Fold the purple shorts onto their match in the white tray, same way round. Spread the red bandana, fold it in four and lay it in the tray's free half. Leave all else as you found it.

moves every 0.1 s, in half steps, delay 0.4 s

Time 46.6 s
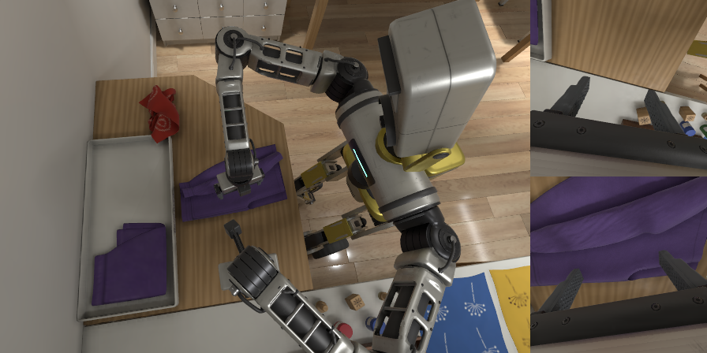C570 R495712310500600501593500538110e490647381 L501675250500600500598500518080e555637206

R500510500
R500516500e499500503
R500520500
R500520500
R500520500
R500520500
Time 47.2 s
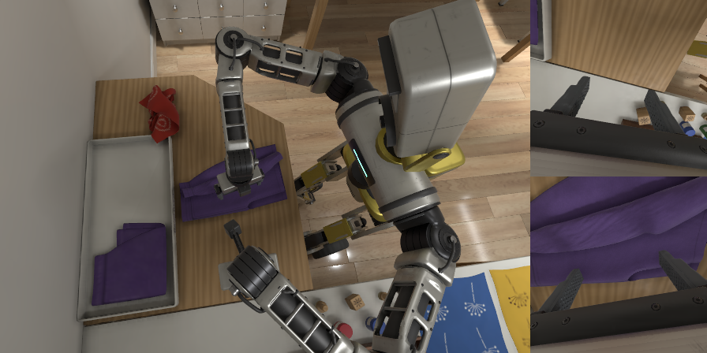C570 R495713310500600500593500538110e490647381 L501675250500600500598500518080e555637206

R500522500
R499522503
R497520507
R496512509
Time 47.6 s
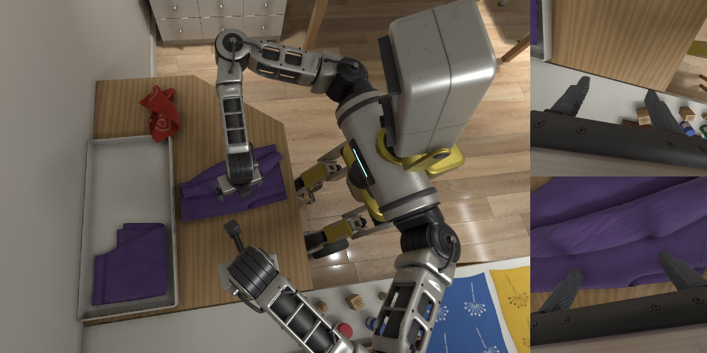C570 R495717310500600500592500538110e490649380 L501675250500600500598500518080e555637206

R495504510
R496500512
R495500515
R492500517
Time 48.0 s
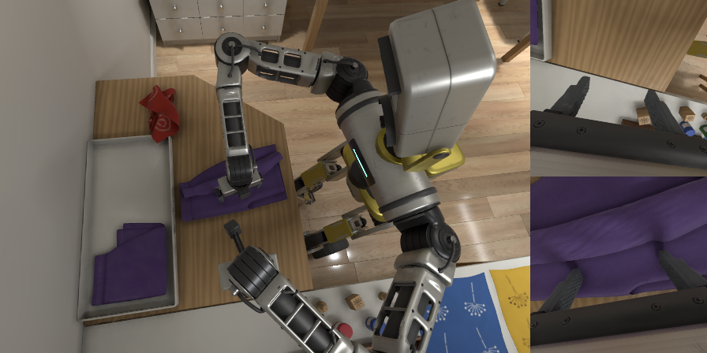C570 R495722310500600501592500538110e489651381 L501675250500600500598500518080e555637206

R491500520
R492500521
R491500523
R489500521
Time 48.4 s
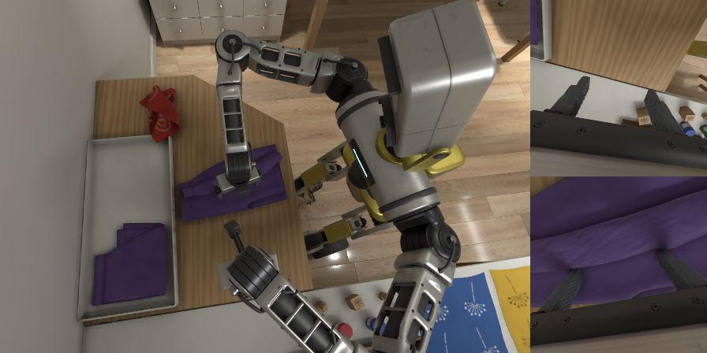C570 R494723313500600500592500538110e490651383 L501675250500600500598500518080e555637206

R491500520
R493498516
R495498510
R497500507
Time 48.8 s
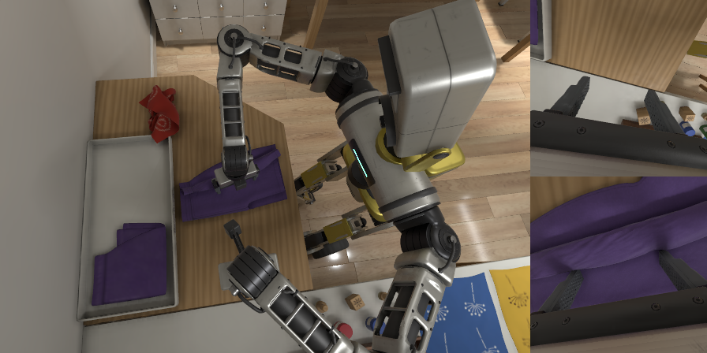C570 R492723318500600500593500538110e491651388 L501675250500600500598500518080e555637206

hold
hold
hold
hold
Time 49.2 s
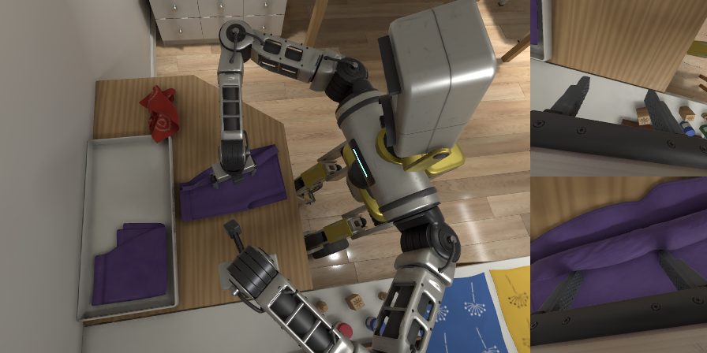C570 R490723321500600500592500538110e492651391 L501675250500600500598500518080e555637206

hold
R498500504
R496500509
R493500516
R491500520
R491500523
